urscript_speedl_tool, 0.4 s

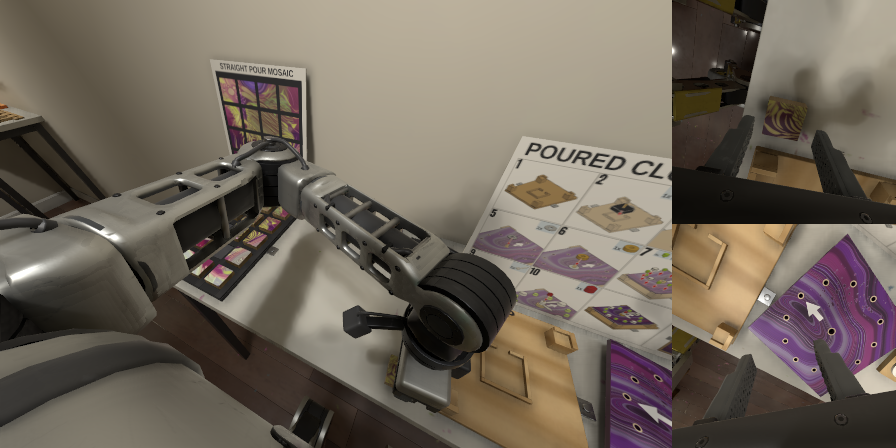R 402 302 13, 0 100 0, 95 0 32, 58. L 105 384 92, 0 100 0, 38 0 93, 58. Base. Head 25 44. Camera 433, 0 69 72, 100 0 0

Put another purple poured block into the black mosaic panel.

speedl(in_tool([0.000, 0.000, 0.000, 0.00, 0.00, 0.00]), a=5) # right
rq_move(121) # right
speedl(in_tool([0.000, 0.000, 0.067, 0.00, 0.00, 0.00]), a=5) # left
rq_move(120) # left
set_base([0.000, 0.000, 0.000])
set_head([0.00, 0.00])
